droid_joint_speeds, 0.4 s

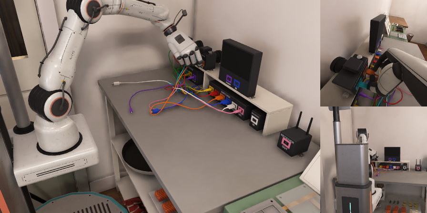R joints -24 28 81 -68 83 115, 745 130 997, 45 6 -89, 2 -100 -5, 5, tips 27 48 155, 26 84 157, 9 64 87, -14 62 78, -32 60 71. Torso joints 436. Base. Camera 55 -946 1504, 36 78 -51, 91 -42 -1

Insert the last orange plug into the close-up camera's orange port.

[0.01, 0.02, -0.03, 0.00, 0.00, -0.02, 1.00, -0.001, 0.010, -0.005, 0.001, -0.012, -0.007, 0.000, 0.000, 0.002, 0.000, 0.000, 0.003, 0.001, -0.002, 0.002, 0.000, -0.001, 0.000, 0.000]
